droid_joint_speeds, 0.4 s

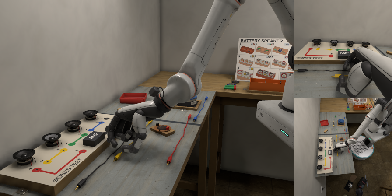R joints -10 32 121 49 -29 24, 705 81 821, 38 32 -87, 73 -69 7, 10, tips 24 44 155, 25 90 157, 9 61 105, -14 57 94, -30 56 85. Torso joints 504. Base. Camera 641 865 1232, -4 -96 -29, -100 4 -2

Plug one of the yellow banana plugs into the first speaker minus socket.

[-0.03, 0.16, -0.08, -0.05, -0.09, 0.13, 0.92, 0.000, 0.000, 0.000, 0.000, 0.000, 0.000, 0.000, 0.000, 0.000, 0.000, 0.000, 0.000, 0.000, 0.000, 0.000, 0.000, 0.000, 0.000, 0.000]
